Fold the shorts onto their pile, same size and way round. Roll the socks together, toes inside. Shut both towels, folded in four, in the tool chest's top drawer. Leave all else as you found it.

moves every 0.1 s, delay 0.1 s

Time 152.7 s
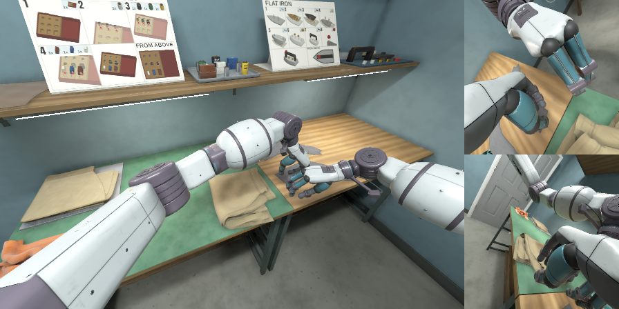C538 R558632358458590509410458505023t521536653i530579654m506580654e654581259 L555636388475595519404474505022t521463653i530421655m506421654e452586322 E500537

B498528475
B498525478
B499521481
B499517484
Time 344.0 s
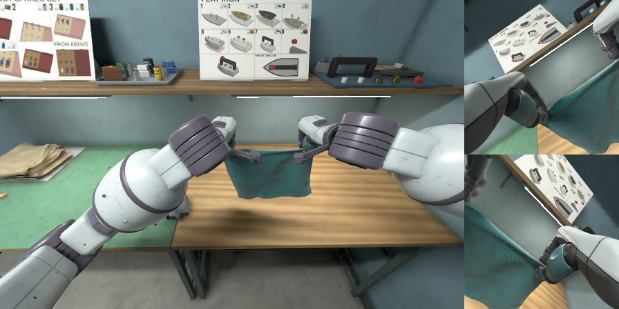C538 R553582361517590541492460591002t521542654i525566655m505563656e652562269 L492584361504590544492544411000t521454654i529432656m505434655e395613297 E500537

hold
hold
hold
hold
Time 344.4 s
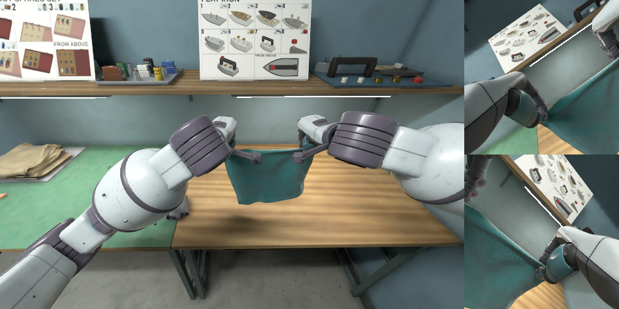C538 R553582361518590541492460591002t521542654i525566655m505563656e651562269 L492584361504590544492544411000t521454654i529432656m505434655e395613297 E500537

hold
hold
hold
hold
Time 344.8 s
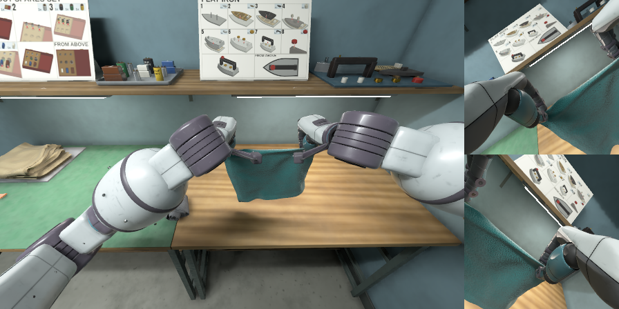C538 R553582361518590541492460591002t521542654i525566655m505563656e651562270 L492584361504590544492544411000t521454654i529432656m505434655e395613297 E500537

hold
hold
hold
hold
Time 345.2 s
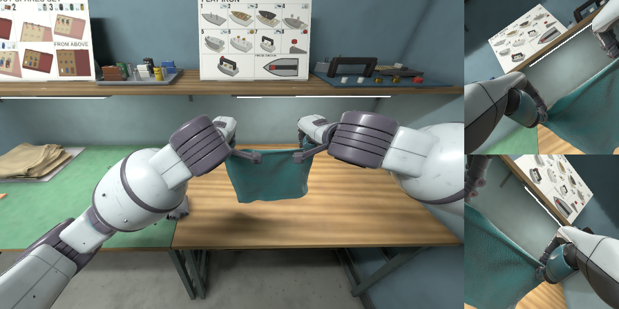C538 R553582361518590541492460591002t521542654i525566655m505563656e651562270 L492584361504590544492544411000t521454654i529432656m505434655e395613297 E500537

hold
hold
hold
hold
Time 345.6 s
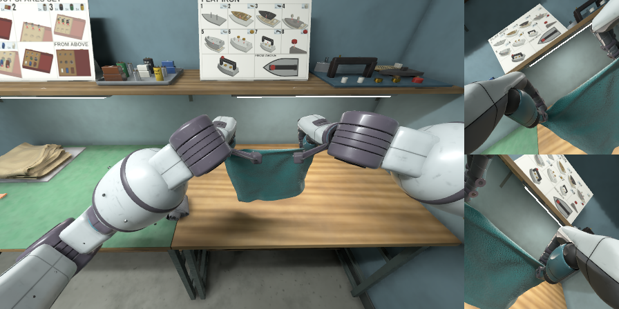C538 R553582361518590541492460591002t521542654i525566655m505563656e651562270 L492584361504590544492544411000t521454654i529432656m505434655e395613297 E500537

hold
hold
hold
hold
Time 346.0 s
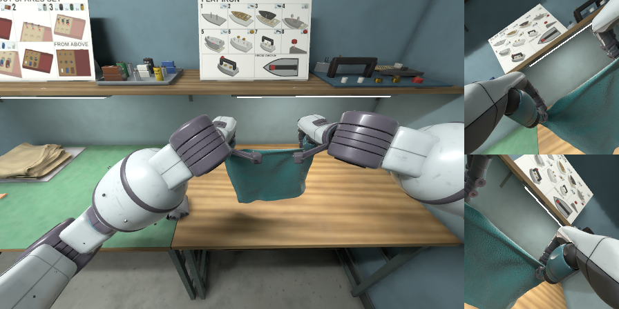C538 R553582361518590541492460591002t521542654i525566655m505563656e651562270 L492584361504590544492544411000t521454654i529432655m505434655e395613297 E500537

hold
hold
hold
hold
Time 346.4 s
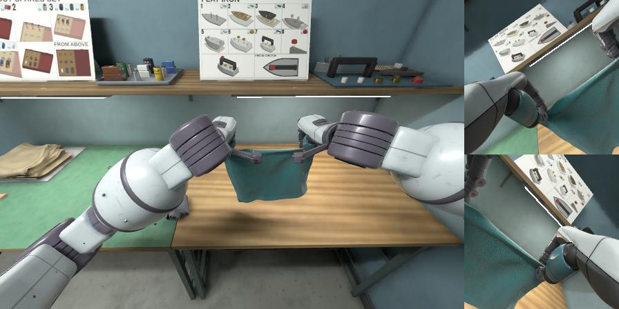C538 R553582361518590541492460591002t521542654i525566655m505563656e651562270 L492584361504590544492544411000t521454654i529432656m505434655e395613297 E500537

hold
hold
hold
hold
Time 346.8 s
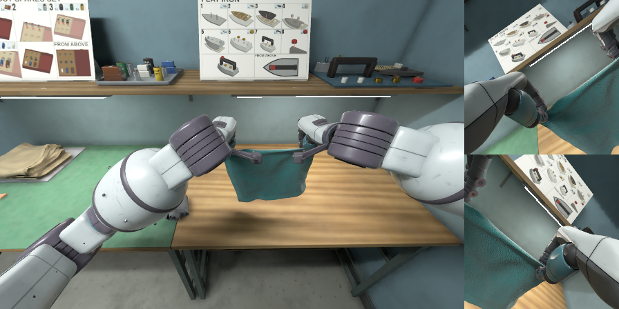C538 R553582361518590541492460591002t521542654i525566655m505563656e651562270 L492584361504590544492544411000t521454654i529432656m505434655e395613297 E500537

hold
hold
hold
hold
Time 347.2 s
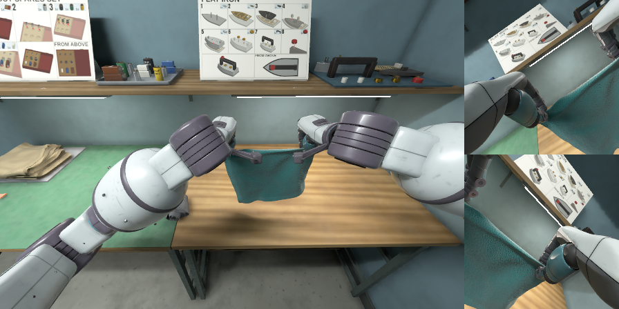C538 R553582361518590541492460591002t521542654i525566655m505563656e651562270 L492584361504590544492544411000t521454654i529432656m505434655e395613297 E500537

hold
hold
hold
hold
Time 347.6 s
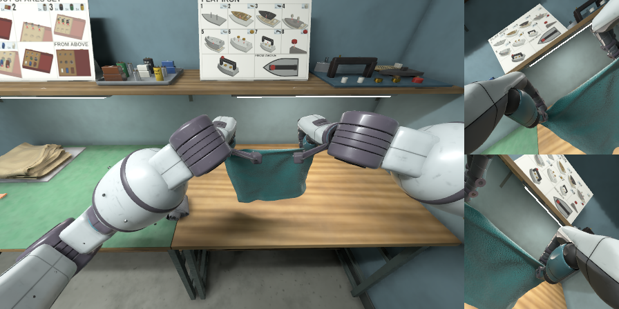C538 R553582361518590541492460591002t521542654i525566655m505563656e651562270 L492584361504590544492544411000t521454654i529432656m505434655e395613297 E500537

hold
hold
R500504508503499501500 L498501509502500500500
R499508517505498503500 L497502517505500500500
R499511521506498504500 L497503521506501499500
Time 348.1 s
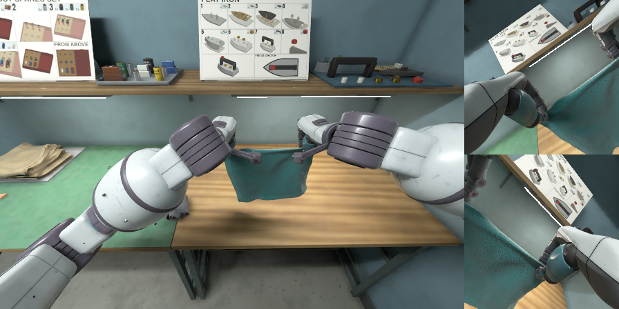C538 R553582362517589543492458590002t521542654i525566655m505563656e651563270 L492584362504589545492545411000t521454654i529432656m505434655e394613297 E500537

R499511521506498504500 L498502521506501499500
R498510520506499504500 L497502520506501500500
R498511519506499503500 L497502520507501500500e490500493
R498514519506499502500 L497505520507500499500e491501493
